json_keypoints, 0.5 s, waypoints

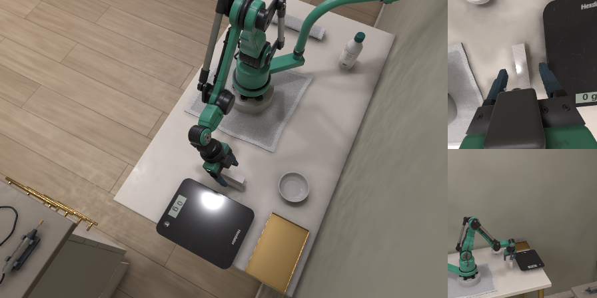R 247 -150 62, 28 29 -91, 71 -70 0, 54. Camera 498 -239 864, -37 11 -92, 30 95 0
{"arm": {"points": [212.8, -184.9, 171.1, 220.4, -123.7, 61.7, 273.1, -175.6, 61.4]}}

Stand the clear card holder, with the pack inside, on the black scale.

{"arm": {"points": [212.9, -184.6, 152.2, 225.3, -128.5, 42.7, 268.1, -170.5, 42.4]}}
